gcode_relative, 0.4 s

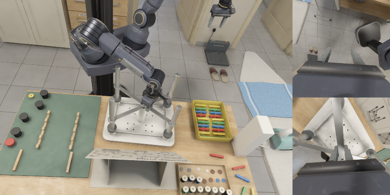R 551 -87 180, -1 1 -100, 31 -95 -1, 19. L 365 506 382, 0 0 -100, -46 -89 0, 65. Base. Camera 981 -544 1061, -44 43 -79, 57 81 13

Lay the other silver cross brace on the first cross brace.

T1 G91 G1 X0.4 Y0.7 Z-11.3 A0.0 B0.0 C0.0 S7.2
